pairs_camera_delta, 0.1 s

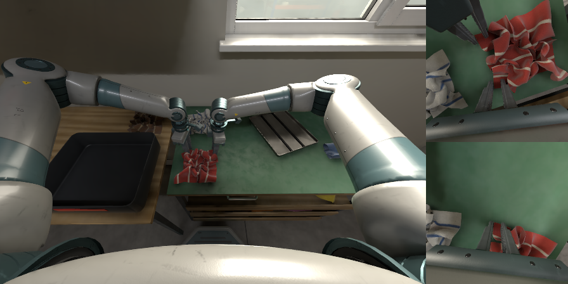R 9 40 731, -7 61 79, 13 79 -60, 22. L -127 38 732, 4 61 79, -22 78 -59, 22. Base. Head 0 52. Camera 616, 0 -61 -79

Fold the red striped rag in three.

R: position x=+0 y=+3 z=+2 rotation rx=-0.3 ry=+0.0 rz=+0.0 grip=-5 | L: position x=+0 y=+3 z=+1 rotation rx=+0.0 ry=+0.0 rz=+0.0 grip=-4 | base forward=+0 left=+0 turn_left=+0.0 | head pan=+0.2 tilt=+0.0
